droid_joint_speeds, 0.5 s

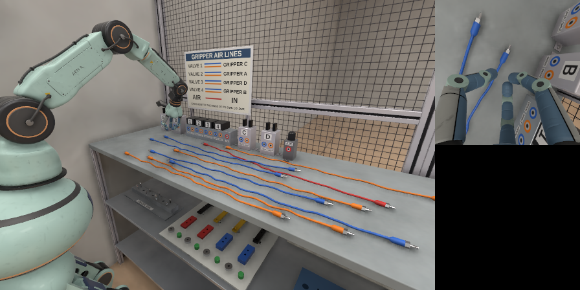R joints -4 40 80 33 51 -13, 597 145 73, 8 43 -90, 100 -8 5, 15, tips 0 -27 146, 9 5 147, -9 5 146. Torso joints 286. Base. Camera -127 -748 366, 74 58 -34, 61 -79 -2

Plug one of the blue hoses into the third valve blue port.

[-0.10, 0.12, -0.03, -0.21, -0.14, 0.20, 0.90, 0.000, 0.000, 0.000, 0.000, 0.000, 0.000, 0.000, 0.000, 0.000, 0.000, 0.000, 0.000, 0.000]
